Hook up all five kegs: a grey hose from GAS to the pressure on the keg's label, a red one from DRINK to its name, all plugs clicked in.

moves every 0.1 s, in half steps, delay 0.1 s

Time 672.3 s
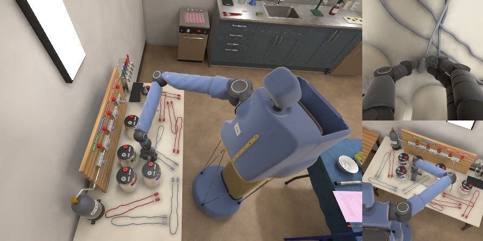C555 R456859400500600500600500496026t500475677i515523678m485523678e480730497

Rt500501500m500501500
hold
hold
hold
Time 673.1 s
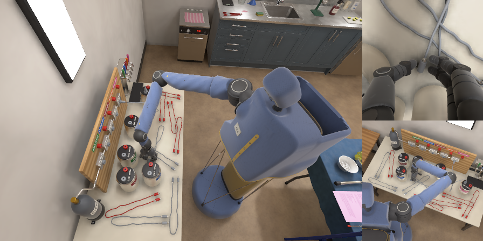C555 R456859400500600500600500496028t500474677i515524678m485525678e480730497

R503504497m500499500
R503504497
hold
hold
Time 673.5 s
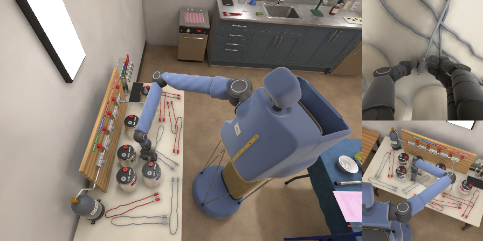C555 R456860400500600500600500496027t500474677i515524678m485524678e480731496

hold
R500496500500516500500m500501500
R500494500500532500500
R499494501500538500500
R499496501500536500500
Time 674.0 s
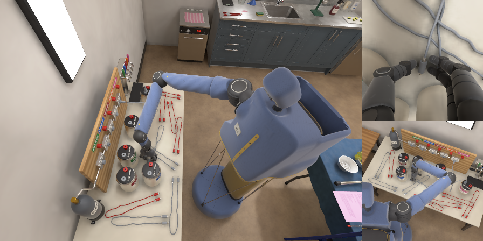C555 R456860400500600500599500485027t500474677i515524678m485524678e480731497

R500500500501524501500
R501502499
R501500499500500500500
R503498500
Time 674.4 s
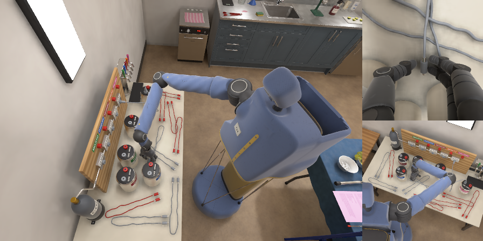C555 R456860400500600500595500468028t500474677i515524678m485524678e481733497

hold
hold
R501498499t500505500i500495500m500496500
Rt500506500m500495500
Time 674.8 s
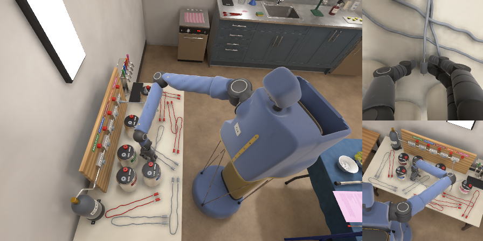C555 R456861400500600500595500468028t500474677i515524678m485524678e481733497

R501500499t500506500i500495500m500495500
R503502497t500506500i500495500m500495500
R504502499t500506500i500495500m500495500
Rt500501500i500495500m500499500
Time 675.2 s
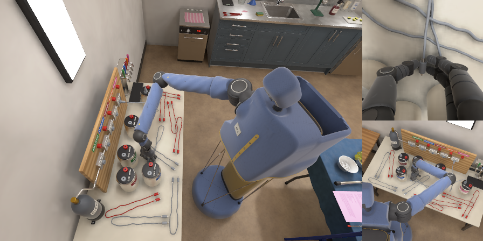C555 R455861400500600500595500468015t500481677i515518678m485519678e481733497

Ri500494500
Rt500506498i500497499m500495499
Rt500516494i500491496m500487496
Rt500525488i500484492m500481492
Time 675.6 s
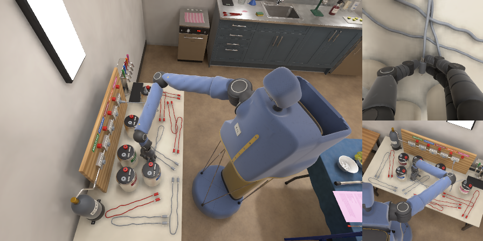C555 R456861400500600500595500468013t500481677i515514678m485518679e481733497

Rt500528487i500481491m500479491
R503498500
R503496500t500526487
R501492499
R501482499
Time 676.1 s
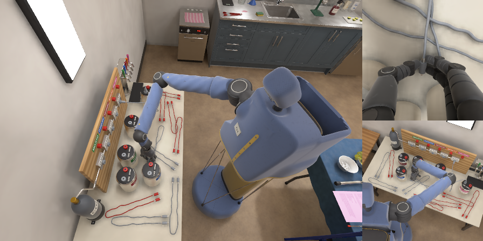C555 R456861400500600500595500468010t500483676i515514678m485517678e481733497

R501468499
R504452499
R504444499
R501460499
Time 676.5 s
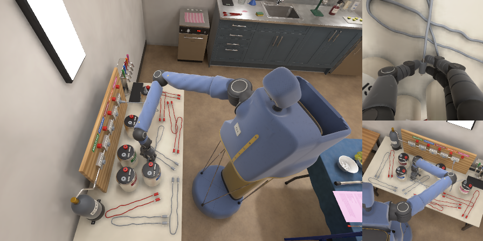C555 R456853400500600500595500468010t500483676i515514678m485517678e481730498

hold
hold
hold
R501476504494506494500e508484523
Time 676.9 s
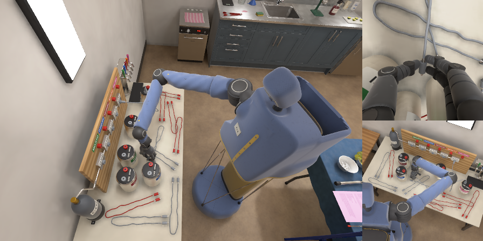C555 R456850400500600500595500468010t500483676i515514678m485517678e481728499

R503450511485514487500e522474548
R504428524476522481500e541466580
R504416535471528475500
R501406552465530470500
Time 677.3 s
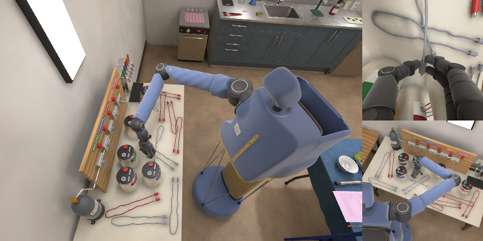C555 R456840403509599487590486458010t500483676i515514678m485517678e485723508

R499400565461532468500
R499398576461534468500
R502400579464532468500
R500402578464530471500
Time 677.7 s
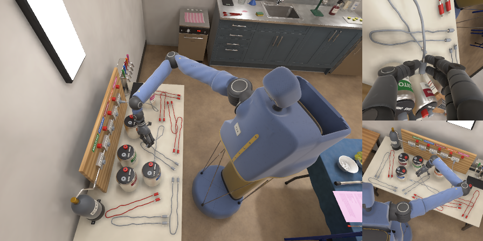C555 R456819417523588458572455447010t500483676i515514678m485517678e502715531

R499400579466528474500
R500398578471528478500
R500396575473526481500
R502394571476524484500
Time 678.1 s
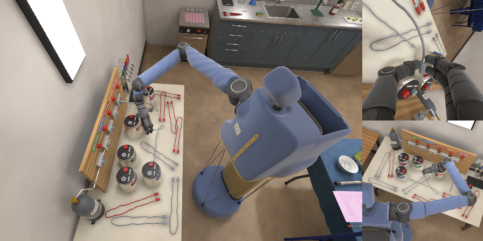C555 R456799433526572435551433446010t500483676i515514678m485517678e521707548

R502396568479524487500
R502394565483524488500
R500392564487522490500
R502390562490522493500
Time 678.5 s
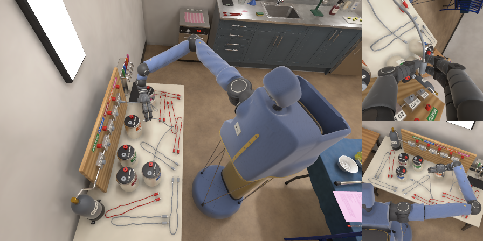C555 R456777447519560422535422448010t500483676i515514678m485517678e539698559

R502392559493522493500
R502390559493522493500
R503390558493522493500e572474522
R503390558494522491500
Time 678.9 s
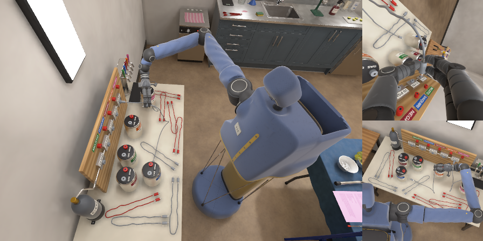C555 R455754460509555417523418447010t500483676i515514678m485517678e556688566

R503382558494524491500
R503386555496522493500
R503396547497520494500
R502400542497520494500
